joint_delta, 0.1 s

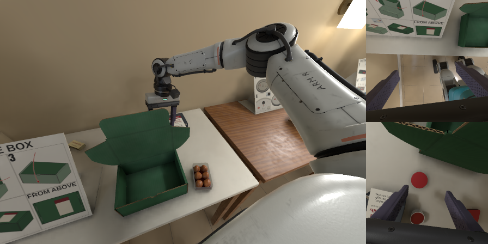R joints 112 24 -126 71 -51 72 35, 551 -155 143, -7 15 -99, 3 99 15, 83. L joints 144 57 -109 109 -53 106 -127, 348 271 357, 0 -1 -100, 0 -100 1, 128. Torso joints 388. Base. Head -29 40. Camera 144 -41 527, 67 -37 -64, -48 -88 0

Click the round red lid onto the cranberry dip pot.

R479510498502494480667500
